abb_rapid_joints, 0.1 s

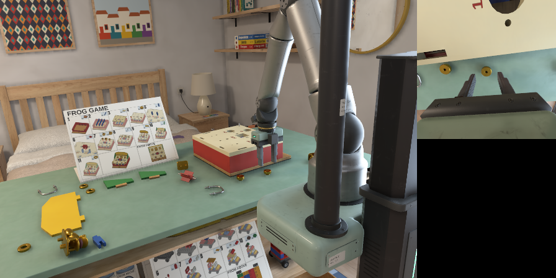R joints 6 22 -1 133 1 24 -9, 399 -48 54, 0 0 -100, 0 -100 0, 50. Torso joints 502. Base. Camera -510 645 502, 86 -43 -29, -46 -88 -7
MoveAbsJ [6.4,22.2,-1.3,133.4,1.5,24.3,-8.8], vmax, fine, tool0;
g_MoveTo 49.8;
Set_torso [502.0];
Set_base [0.0,0.0,0.0];

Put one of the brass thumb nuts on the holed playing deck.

MoveAbsJ [6.5,23.3,-1.3,133.4,1.5,23.2,-8.9], vmax, fine, tool0;
Set_base [0.0,0.1,0.0];
